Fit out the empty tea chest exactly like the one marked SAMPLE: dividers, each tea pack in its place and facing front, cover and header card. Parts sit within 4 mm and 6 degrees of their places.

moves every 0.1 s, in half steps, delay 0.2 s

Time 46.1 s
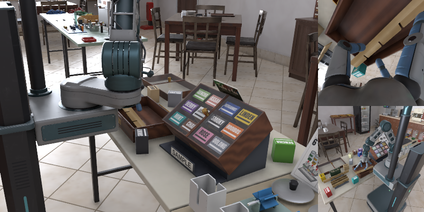C522 R463623591491598515412500452048t500467657i624500638m500533657r376500638e471504533

hold
hold
R500500500
hold
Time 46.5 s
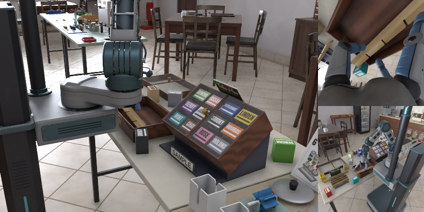C522 R463623592491598516412500452048t500467657i624500638m500533657r376500638e471505535

R498510500502500500500
R496526501502498500500
R496534501
R498532500
R500528500
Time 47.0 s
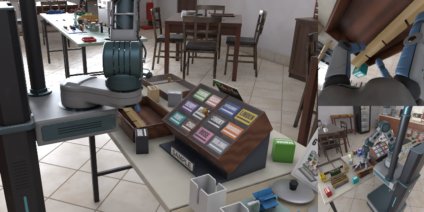C522 R462625592491598517412500452048t500467657i624500638m500533657r376500638e471506536

R500526498
R500516500
hold
R500500500
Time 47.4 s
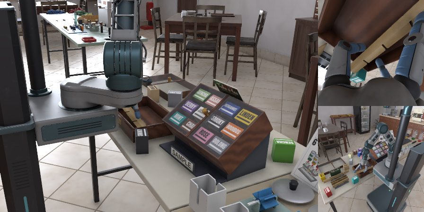C522 R462632592491598517413500452048t500467657i624500638m500533657r376500638e470509541

hold
Rt500502500m500498500
R500500500t500505500m500490500
Rt500505500m500495500
Rt500505500m500495500
Rt500501499m500498499
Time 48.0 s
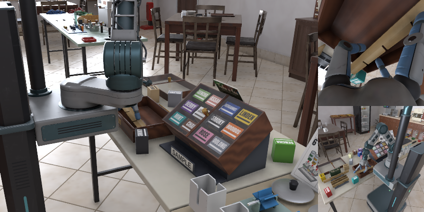C522 R462633592491598517413500452043t500469657i624500638m500531657r376500638e470509541

Rt500504498i499500501m500492497r502500502
R500502500t500507497i495500504m500487495r506500505
Rt500509497i493500506m500485494r507500506
Ri493500506r507500506
Ri493500505r507500505
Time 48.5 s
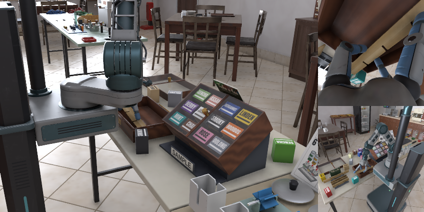C522 R462633592491598517413500452036t500472657i623500639m500526657r378500640e470509541

Ri493500505r507500505
Ri493500505r507500505
Ri493500505r507500505
Ri493500505r507500505
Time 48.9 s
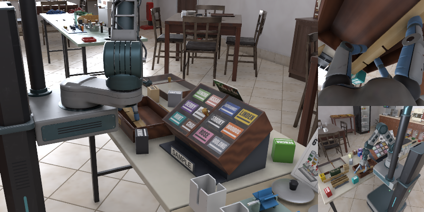C522 R462633592491598517413500452035t500472657i614500646m500526657r387500647e470509541

R500502500
Ri493500505r505500503
Rr503500502
Rt500508497i502500498r498500498
Ri505500496r494500496
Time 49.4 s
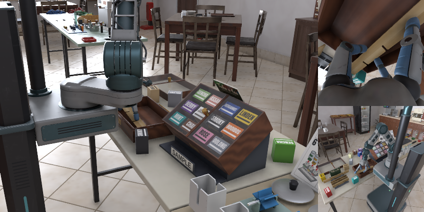C522 R462633592491598517413500452035t500472657i612500648m500526657r389500649e470509541

Ri505500496
Ri505500496r494500496
Ri505500496r495500496
Ri505500495r496500496
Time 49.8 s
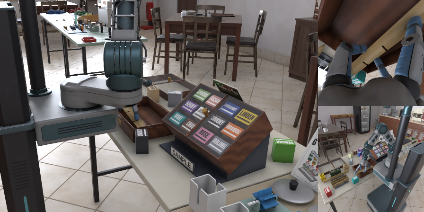C522 R462633592491598517413500452035t500472657i616500645m500526657r384500645e470509541

Ri505500496r496500497
Rr497500497
hold
hold
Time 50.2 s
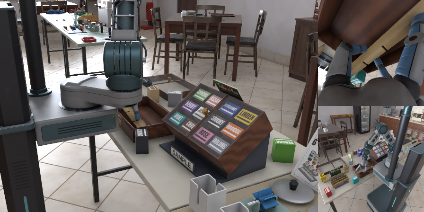C522 R462633592491598517413500452035t500472657i622500640m500526657r379500641e470509541

R500490500
R500478500
R500464500
R500454500
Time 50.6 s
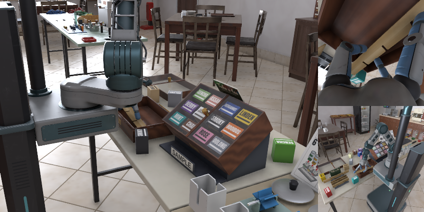C522 R462632592491598517413500452035t500472657i623500639m500526657r377500639e470509541

R500450500
R500450500
R500456500
R500464500
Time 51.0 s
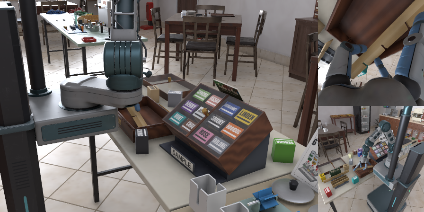C522 R462622592491598517412501452035t500472657i623500639m500526657r377500639e471504535

R500480502
hold
hold
hold
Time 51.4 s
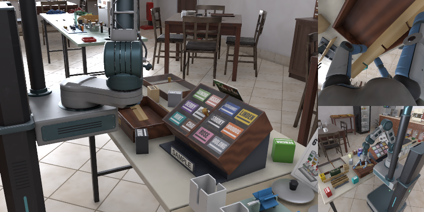C522 R462616592491598517412500452035t500472657i623500639m500526657r377500639e471501530

R515488503496510503500
R530480509493522505500
R545480512491536508500
R551484513487546508500e520510507
